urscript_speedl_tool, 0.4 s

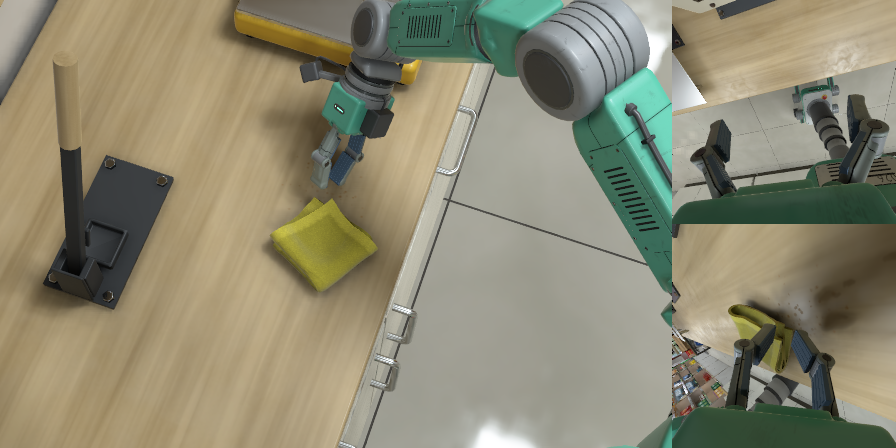R 17 1337 656, -33 78 -54, 68 59 43, 22. L -161 1028 67, 0 100 0, 37 0 93, 116. Base. Camera 1377, 2 92 40, 100 -2 0

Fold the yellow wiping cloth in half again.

speedl(in_tool([-0.001, -0.015, -0.045, -0.35, 0.02, -0.07]), a=5) # right
rq_move(197) # right
speedl(in_tool([0.000, -0.001, 0.000, 0.00, 0.00, 0.00]), a=5) # left
rq_move(0) # left
set_base([0.000, 0.000, 0.000])
